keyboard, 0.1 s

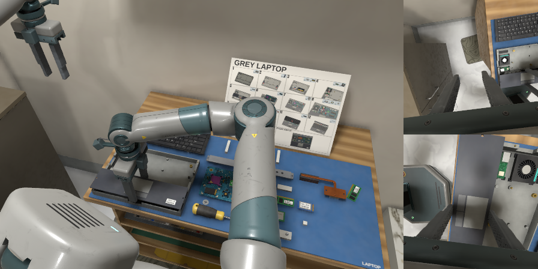R -207 819 563, 0 100 0, 26 0 96, 81. L -455 542 796, 1 100 0, 96 -1 -27, 52. Base. Camera 1696, 0 72 70, 100 0 0

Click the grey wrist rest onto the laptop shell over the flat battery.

R> f3 x6
